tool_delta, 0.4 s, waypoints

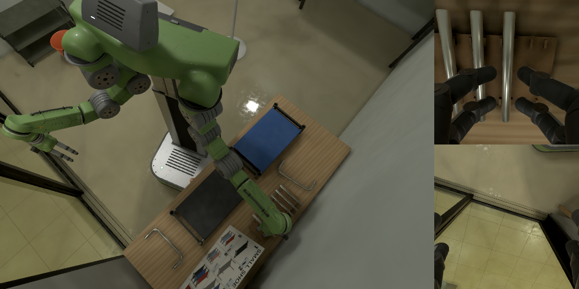R -684 1064 359, 0 100 0, 92 0 -39, 126, tips 18 -74 147, 18 74 147, -18 74 147, -18 -74 147. L 276 1250 43, 0 100 0, -70 0 -71, 20, tips 19 18 147, 18 -18 146, -18 -18 147, -18 17 146. Base. Camera 1303, 3 94 35, 100 -3 0

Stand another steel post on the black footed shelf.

R500499500500500500500 L499500537500500500499t500500500i500500500m500500500r500500500
